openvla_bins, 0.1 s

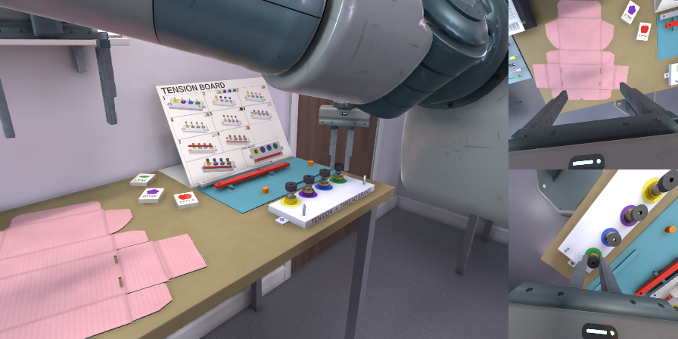R 242 -11 939, 0 94 35, -97 -8 23, 27. L -293 -73 508, 0 94 35, 80 -21 56, 128. Base. Camera 380, 0 -94 -35

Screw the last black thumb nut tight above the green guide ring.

128 128 128 128 127 128 80 128 128 128 128 128 128 255 128 128 128
